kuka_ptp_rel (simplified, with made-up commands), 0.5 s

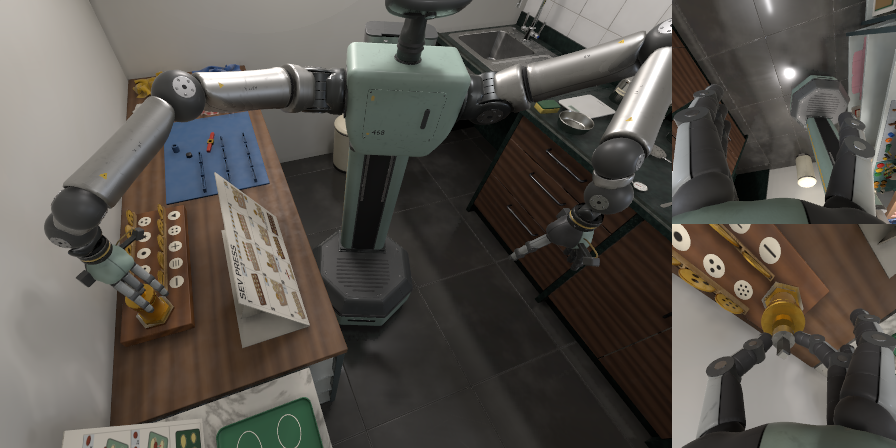R joints -58 129 24 51 -68 41 21, 538 -652 976, 1 1 -100, 41 91 1, 23, tips 0 -22 145, 23 79 144, 0 19 146, -23 77 145. L joints -23 131 17 122 -59 25 -127, 434 372 1015, 0 0 -100, 0 -100 0, 126, tips 0 76 145, 23 -74 147, 0 -74 147, -23 -74 147. Torso joints 716. Base. Camera 890 -183 1706, -61 2 -79, -2 100 4

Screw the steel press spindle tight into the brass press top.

R: PTP_REL {A1 -0.14, A2 0.42, A3 -0.38, A4 0.08, A5 0.27, A6 -0.28, A7 60.85}
R: GRIP(8.0)
L: PTP_REL {A1 0.02, A2 -0.04, A3 -0.02, A4 0.06, A5 0.01, A6 -0.06, A7 0.03}
